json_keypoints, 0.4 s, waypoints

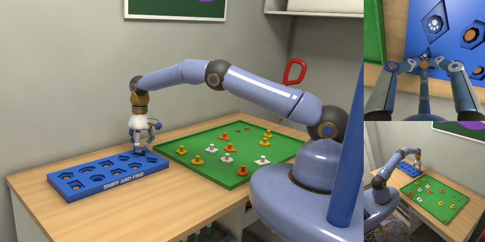R 670 186 46, 0 -1 -100, 29 96 -1, 18, tips 0 -17 146, 15 9 146, -14 8 146. Base. Camera -253 854 553, 68 -66 -32, -68 -73 5
{"arm": {"points": [669.8, 187.7, 166.2, 664.3, 168.4, 46.4, 675.0, 204.6, 46.0], "thumb": [0.0, -17.4, 146.3], "index": [15.0, 8.5, 145.9], "middle": [-13.9, 7.7, 145.8]}, "base": [0.0, 0.0, 0.000]}

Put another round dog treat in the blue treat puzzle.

{"arm": {"points": [667.8, 187.8, 164.4, 665.6, 175.8, 44.5, 672.1, 197.5, 44.4], "thumb": [0.0, -14.2, 145.0], "index": [10.8, 5.9, 143.8], "middle": [-9.9, 5.5, 144.1]}, "base": [0.0, -0.2, 0.000]}
